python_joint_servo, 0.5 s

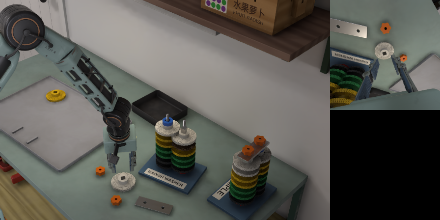R joints 3 39 -16 112 50 32 69, 514 -64 82, 18 21 -96, -79 61 -1, 45. Torso joints 424. Base. Camera -165 -939 1116, 57 57 -59, 71 -70 0
arm.servo_j([0.048, 0.688, -0.275, 1.963, 0.876, 0.558, 1.207])
arm.gripper.move(0.045)
torso.move(0.424)
base.move(0.000, 0.000, 0.000)

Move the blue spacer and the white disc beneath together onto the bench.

arm.servo_j([-0.186, 0.433, -0.523, 1.971, 0.674, 0.718, 1.725])
